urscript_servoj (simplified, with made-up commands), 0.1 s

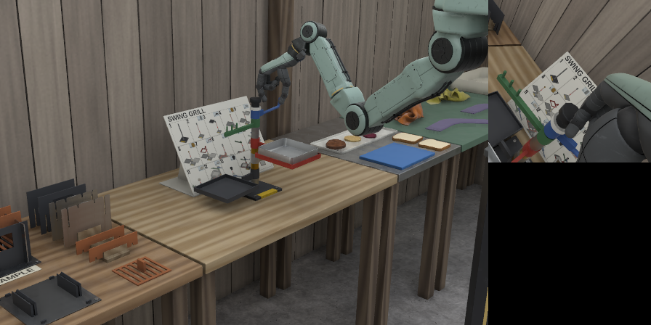R joints 17 45 93 23 -103 -24, 746 -108 342, 4 1 -100, 94 33 4, 26, tips 20 22 148, 20 81 149, 8 53 89, -13 49 80. Torso joints 630. Base. Camera -571 1681 887, 59 -74 -33, -78 -63 0
servoj([0.2979, 0.7936, 1.6173, 0.3957, -1.8045, -0.4243])
rq_move(197)
set_thumb([0.020, 0.022, 0.148])
set_index([0.020, 0.081, 0.149])
set_middle([0.008, 0.053, 0.089])
set_ring([-0.013, 0.049, 0.080])
set_torso([0.630])
set_base([0.000, 0.000, 0.0000])

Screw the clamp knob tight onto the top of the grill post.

servoj([0.2739, 0.7824, 1.6382, 0.3852, -1.8179, -0.4069])
rq_move(194)
set_thumb([0.020, 0.021, 0.148])
set_index([0.020, 0.084, 0.149])
set_middle([0.008, 0.053, 0.088])
set_base([0.000, 0.000, 0.0008])
